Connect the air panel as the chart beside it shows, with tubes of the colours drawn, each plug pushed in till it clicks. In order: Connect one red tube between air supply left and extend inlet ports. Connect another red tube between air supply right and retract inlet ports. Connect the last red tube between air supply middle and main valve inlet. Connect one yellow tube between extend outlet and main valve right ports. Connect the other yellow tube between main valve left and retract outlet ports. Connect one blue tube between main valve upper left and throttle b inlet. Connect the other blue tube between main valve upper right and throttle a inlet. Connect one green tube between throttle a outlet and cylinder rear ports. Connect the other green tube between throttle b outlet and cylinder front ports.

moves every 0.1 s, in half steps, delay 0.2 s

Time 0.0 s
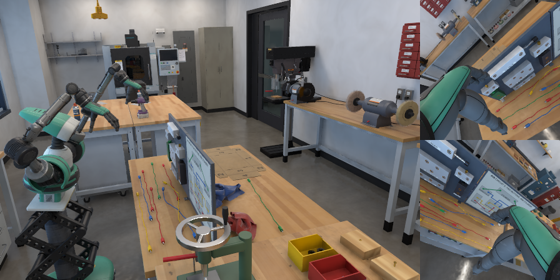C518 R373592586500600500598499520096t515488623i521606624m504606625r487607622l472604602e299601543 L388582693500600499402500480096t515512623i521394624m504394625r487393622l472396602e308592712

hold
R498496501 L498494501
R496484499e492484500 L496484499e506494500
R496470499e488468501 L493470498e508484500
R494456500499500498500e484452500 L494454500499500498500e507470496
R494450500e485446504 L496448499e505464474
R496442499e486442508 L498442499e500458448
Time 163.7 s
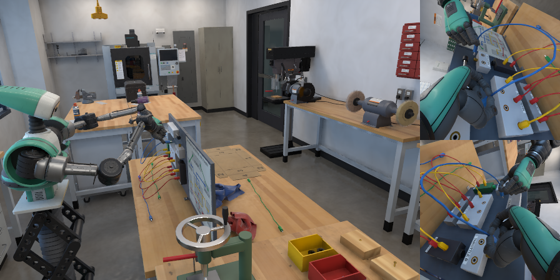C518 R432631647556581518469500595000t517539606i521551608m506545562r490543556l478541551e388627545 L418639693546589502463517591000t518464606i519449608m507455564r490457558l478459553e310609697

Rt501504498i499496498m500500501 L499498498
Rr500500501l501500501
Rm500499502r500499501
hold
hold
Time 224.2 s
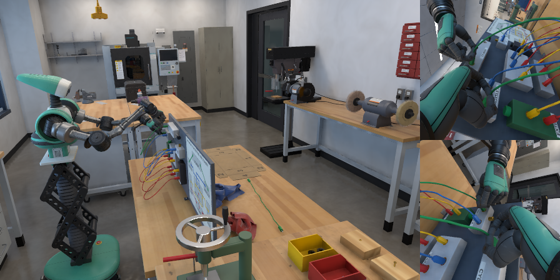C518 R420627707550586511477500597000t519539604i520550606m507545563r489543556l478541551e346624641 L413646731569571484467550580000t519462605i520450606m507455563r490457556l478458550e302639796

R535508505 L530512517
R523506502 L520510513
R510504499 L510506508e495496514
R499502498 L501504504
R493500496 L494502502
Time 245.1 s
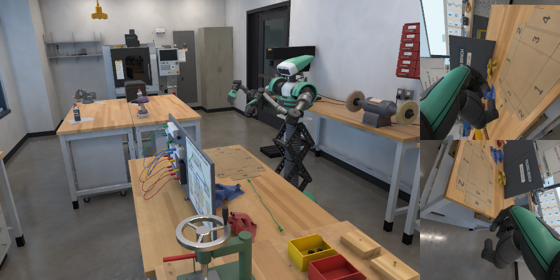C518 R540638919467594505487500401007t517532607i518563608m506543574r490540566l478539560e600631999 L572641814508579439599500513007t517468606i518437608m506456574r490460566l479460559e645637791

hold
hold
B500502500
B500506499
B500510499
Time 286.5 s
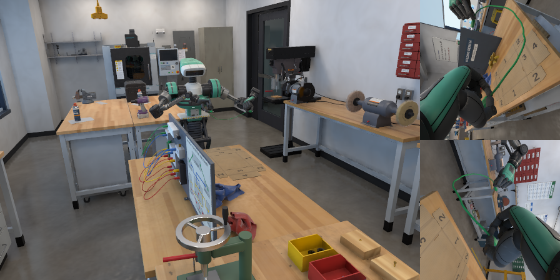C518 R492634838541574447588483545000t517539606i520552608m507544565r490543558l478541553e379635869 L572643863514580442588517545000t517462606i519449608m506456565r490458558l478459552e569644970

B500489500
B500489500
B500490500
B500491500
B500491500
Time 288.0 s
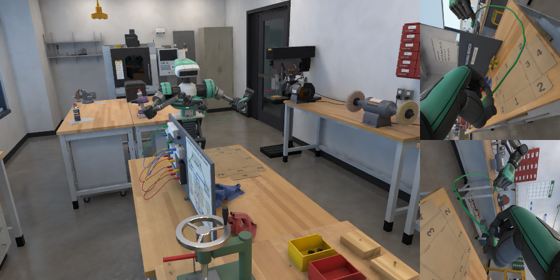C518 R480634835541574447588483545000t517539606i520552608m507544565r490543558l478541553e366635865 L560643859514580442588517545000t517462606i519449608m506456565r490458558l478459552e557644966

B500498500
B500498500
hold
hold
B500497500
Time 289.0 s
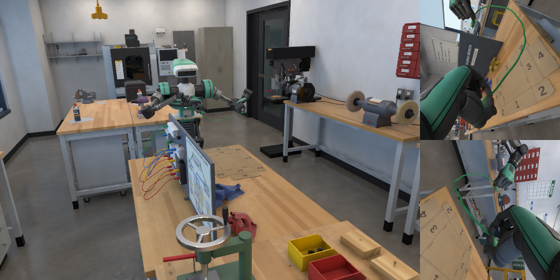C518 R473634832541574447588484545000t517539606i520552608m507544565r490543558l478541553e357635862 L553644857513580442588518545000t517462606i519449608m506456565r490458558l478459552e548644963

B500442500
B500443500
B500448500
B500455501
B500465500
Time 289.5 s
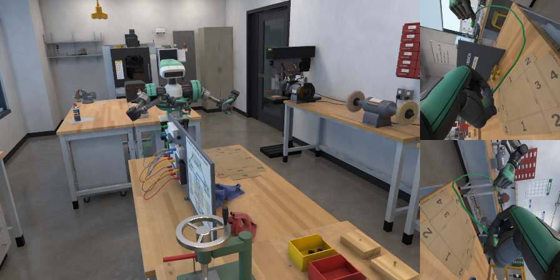C518 R444634823541574447588483545000t517539606i520552608m507544565r490543558l478541553e331635854 L524643848514580442588517545000t517462606i519449608m506456565r490458558l478459552e522644955

B500477500
hold
hold
B500500500
hold
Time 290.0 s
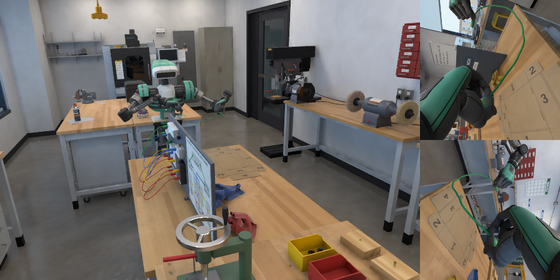C518 R434634820542574447588482545000t517539606i520552608m507544565r490543558l478541553e321635851 L514643845514580442588516545000t517462606i519449608m506456565r490458558l478459552e512644952

B500497500
B500496500
B500495500
B500495500
B500495500
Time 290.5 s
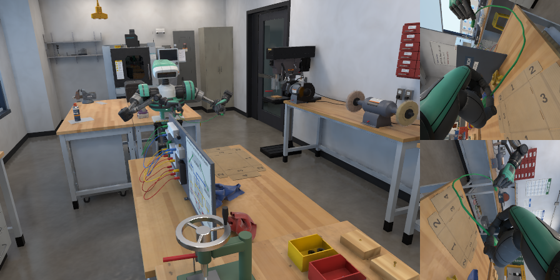C518 R433634820541574447588483545000t517539606i520552608m507544565r490543558l478541553e320635850 L513643845514580442588517545000t517462606i519449608m506456565r490458558l478459552e511644952

B500495500
B500494500
B500493500
B500492500
B500492500
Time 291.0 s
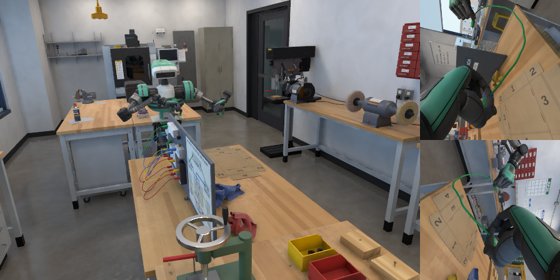C518 R431634819541574447588483545000t517539606i520552608m507544565r490543558l478541553e317635849 L511643844514580442588517545000t517462606i519449608m506456565r490458558l478459552e508644951

B500492500
B500492500
B500491500
B500490500
B500489500
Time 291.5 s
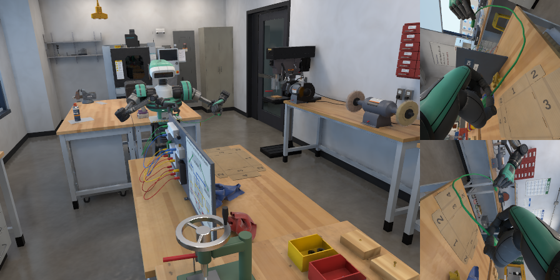C518 R427634818541574447588483545000t517539606i520552608m507544565r490543558l478541553e313635848 L507643843514580442588517545000t517462606i519449608m506456565r490458558l478459552e504644950

B500489500
B500489500
B500489500
B500489500
B500489500
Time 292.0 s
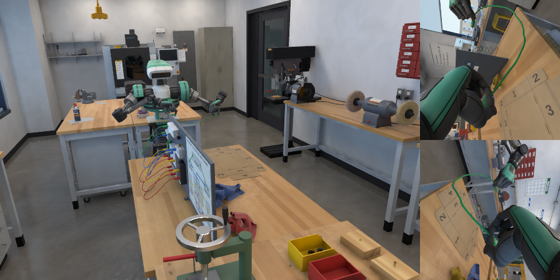C518 R422634816541574447588483545000t517539606i520552608m507544565r490543558l478541553e308635847 L502643841514580442588517545000t517462606i519449608m506456565r490458558l478459552e499644948

B500489500
B500488500
B500488500
B500488500
B500488500
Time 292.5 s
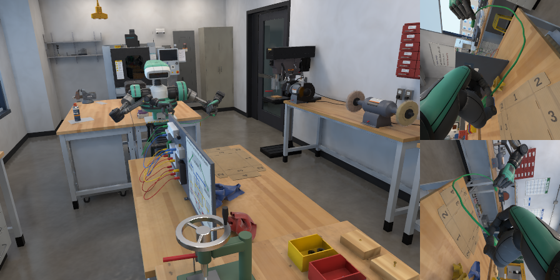C518 R416634815541574447588483545000t517539606i520552608m507544565r490543558l478541553e303635845 L496643839514580442588517545000t517462606i519449608m506456565r490458558l478459552e493644946

B500488500
B500488500
B500488500
B500488500
B500489500
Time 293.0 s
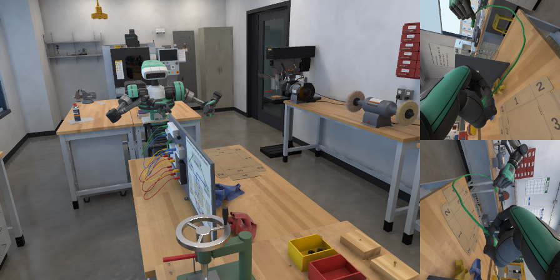C518 R411634813541574447588483545000t517539606i520552608m507544565r490543558l478541553e297635843 L491643837514580442588517545000t517462606i519449608m506456565r490458558l478459552e487644945

B500489500
B500489500
B500489500
B500490500
B500491500
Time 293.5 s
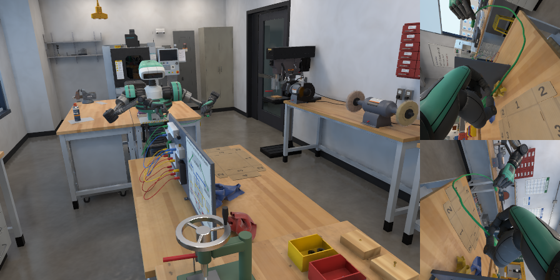C518 R405634811541574447588483545000t517539606i520552608m507544565r490543558l478541553e291635841 L485643836514580442588517545000t517462606i519449608m506456565r490458558l478459552e482644943

B500491500
B500491500
B500491500
B500492500
B500493500
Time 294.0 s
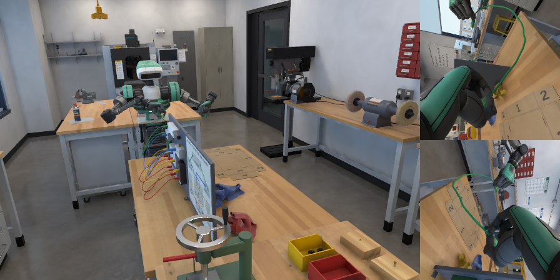C518 R401634810541574447588483545000t517539606i520552608m507544565r490543558l478541553e287635840 L481643834514580442588517545000t517462606i519449608m506456565r490458558l478459552e478644941

B500493500
B500494500
B500494500
B500495500
B500495500
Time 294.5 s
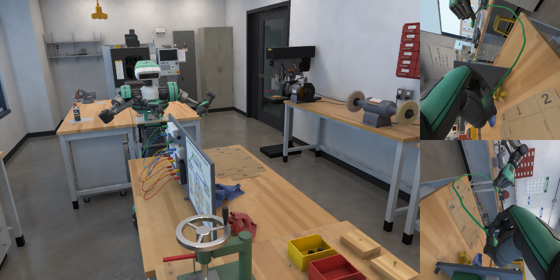C518 R398634809541574447588483545000t517539606i520552608m507544565r490543558l478541553e284635839 L478643833514580442588517545000t517462606i519449608m506456565r490458558l478459552e474644940

B500497500
B500497500
hold
B500498500
hold
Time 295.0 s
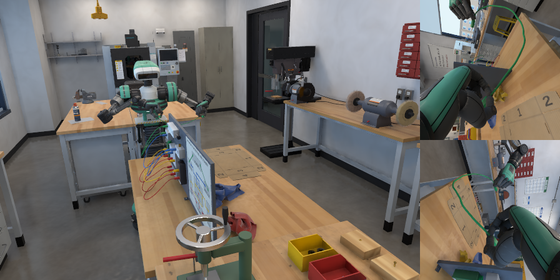C518 R396634808541574447588483545000t517539606i520552608m507544565r490543558l478541553e282635838 L476643833514580442588517545000t517462606i519449608m506456565r490458558l478459552e473644940

B500498500
B500491500
B500480500
B500468500
B500457500
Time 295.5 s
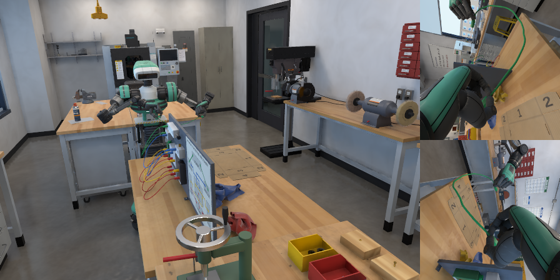C518 R394634808541574447588484545000t517539606i520552608m507544565r490543558l478541553e279635837 L474644832513580442588518545000t517462606i519449608m506456565r490458558l478459552e469644939

B500448500
B500442500
B500440500
B500440500
B500443501
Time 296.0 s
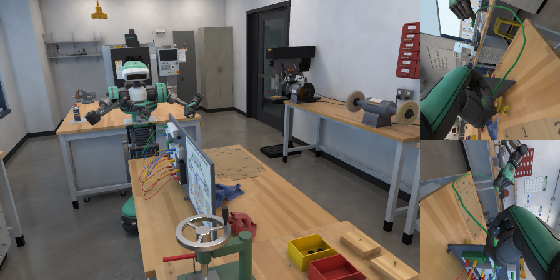C518 R368634799541574447588483545000t517539606i520552608m507544565r490543558l478541553e254635830 L448643824514580442588517545000t517462606i519449608m506456565r490458558l478459552e445644931

B500448500
B500455500
B500464500
B500476500
B500488500
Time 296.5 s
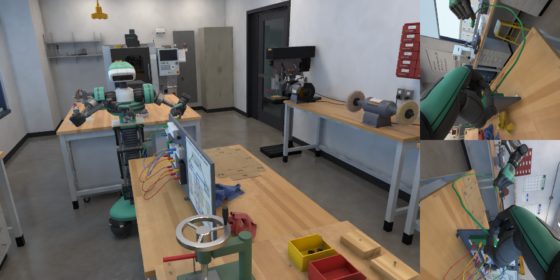C518 R343634792542574447588482545000t517539606i520552608m507544565r490543558l478541553e231635822 L423643816514580442588516545000t517462606i519449608m506456565r490458558l478459552e421644924

B500495502
B500495507
B500490513
B501484519
B501478524
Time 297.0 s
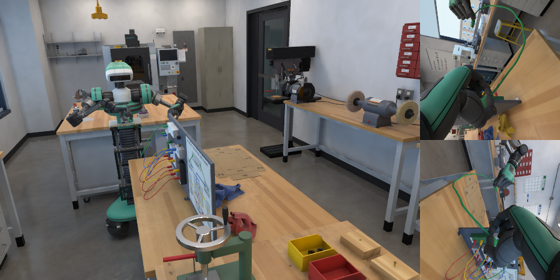C518 R343634792542574448587483546000t517539606i520552608m507544565r490543558l478541553e228635820 L423644818515580442587517546000t517462606i519449608m506456565r490458558l478459552e416644924

B501473530
B501469536
B501465542
B501461547
B502457552
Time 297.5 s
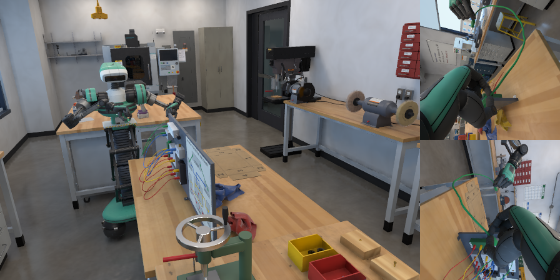C518 R342634792548574454580483557000t517539606i520552608m507544565r490543558l478541553e225635807 L417644828522580445580517557000t517462606i519449608m506456565r490458558l478459552e401644932

B503452556
B503448561
B503445565
B504443568
B504440571
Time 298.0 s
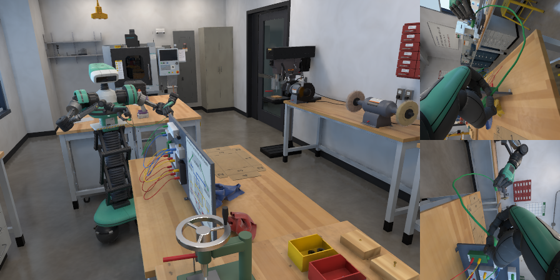C518 R341634792556574463569483571000t517539606i520552608m507544565r490543558l478541553e224635784 L409643842532580450569517571000t517462606i519449608m506456565r490458558l478459552e371644942

B504437574
B504435577
B505433579
Lr500500499 B505432581
B505431582
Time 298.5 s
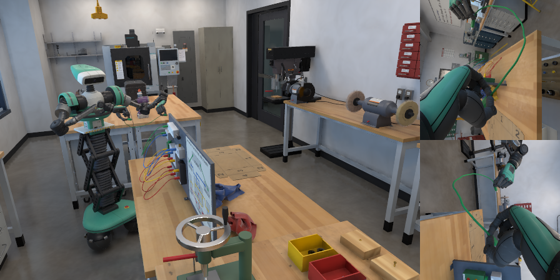C518 R340634793564574479548483586000t517539606i520552608m507544565r490543558l478541553e229635755 L393643859544580460548517586000t517462606i519449608m506456565r490458558l478459552e331644945

B505430582
B506430582
B506430582
B505431582
B505432581
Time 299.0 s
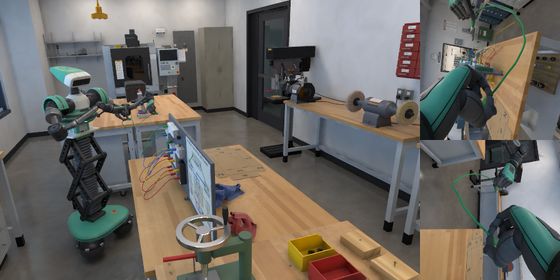C518 R339633794567574498522483596000t517539606i520552608m507544565r490543558l478541553e244635725 L371643871554580474522517596000t517462606i519449608m506456565r490458558l478459552e287644937

B505433579
B505435577
B504437575
B504439572
B503442569
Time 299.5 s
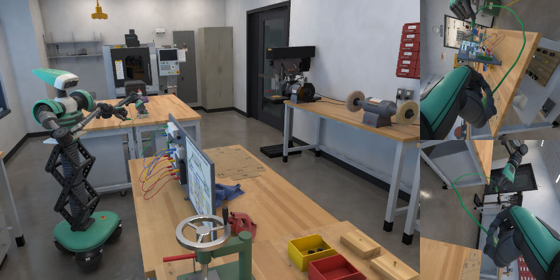C518 R338634794565574517495483598000t517539606i520552608m507544565r490543558l478541553e265635702 L348643877559580489495517598000t517462606i519449608m506456565r490458558l478459552e249644917

B503445565
B503449561
B503452557
B502456552
B502460547
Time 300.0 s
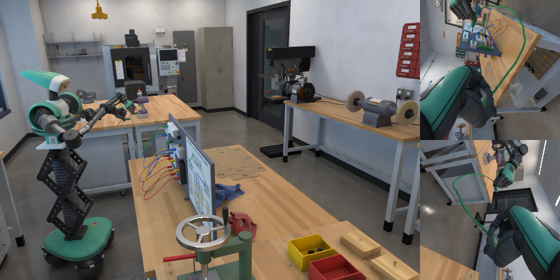C518 R337634794560574531473483595000t517539606i520552608m507544565r490543558l478541553e286635688 L328643877560580503473517595000t517462606i519449608m506456565r490458558l478459552e222644894

B501464542
B501469537
B500473531
B501478525
B500483520
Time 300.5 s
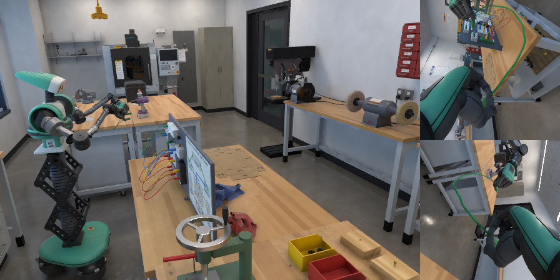C518 R337634793555574539459483590000t517539606i520552608m507544565r490543558l478541553e301635682 L316643875558580511460517590000t517462606i519449608m506456565r490458558l478459552e209644877

B500489514
B500494507
hold
hold
hold
